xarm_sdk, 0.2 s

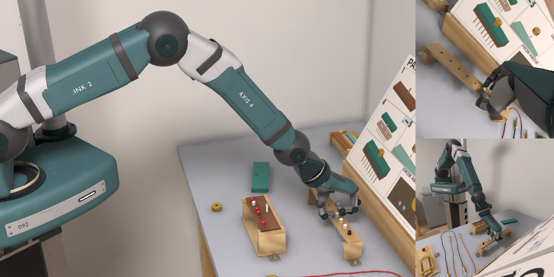R 382 590 46, 0 0 -100, 50 87 1, 4, tips 17 33 106, 18 60 108, 6 43 74. Base. Camera 1064 -380 837, -67 59 -44, 68 73 -6
arm.set_servo_cartesian([381.6, 590.1, 45.6, 179.6, 0.1, 150.3])
arm.set_gripper_position(35)
arm.move_thumb(17.3, 32.8, 106.5)
arm.move_index(18.1, 60.4, 107.6)
arm.move_middle(5.8, 43.2, 73.7)
base.move(0.0, 0.0, 0.0)

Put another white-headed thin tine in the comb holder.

arm.set_servo_cartesian([381.5, 589.6, 43.4, 179.9, 0.0, 150.4])
arm.set_gripper_position(0)
arm.move_thumb(17.3, 37.8, 106.4)
arm.move_index(18.1, 56.4, 108.5)
arm.move_middle(5.7, 43.3, 74.0)
base.move(-0.2, 0.0, 0.0)
